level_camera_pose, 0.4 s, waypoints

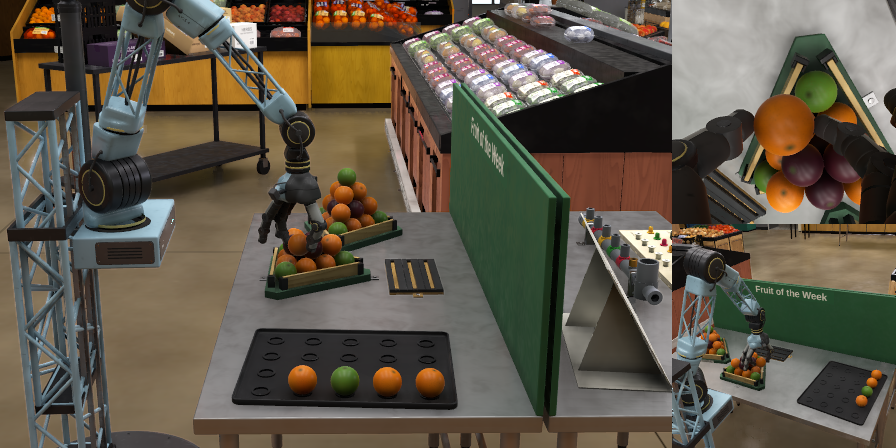R -95 706 2249, 0 100 0, -77 0 64, 51, tips 0 -38 176, 30 95 176, 0 36 178, -30 94 176. Base. Camera 845, 0 28 96, 100 1 0
R476676812500600500423500564051t500500500i500500500m500500500r500500500 B500500500

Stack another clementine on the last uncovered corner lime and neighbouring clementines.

R471681825500600500423500563036t500505499m500490498
